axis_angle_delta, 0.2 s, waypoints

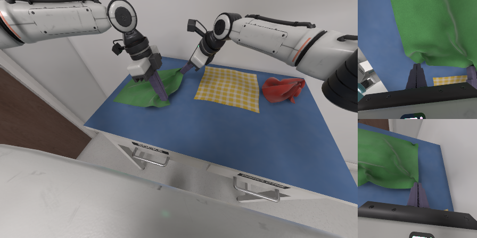R 651 123 814, 31 53 -79, 95 -20 23, 2. L 466 161 806, 0 -31 -95, 100 0 0, 0. Base. Head 14 54. Camera 141 18 1145, 57 14 -81, 25 -97 0

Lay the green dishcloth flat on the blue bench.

right position: 0.0 0.0 0.0; rotation: -0.53 0.60 0.60 0.4; gripper: 0.3
left position: 0.0 0.0 -0.9; rotation: 0.27 -0.72 -0.64 0.1; gripper: 0.5
base: 0.0 0.0 0.0
head: -0.1 0.0
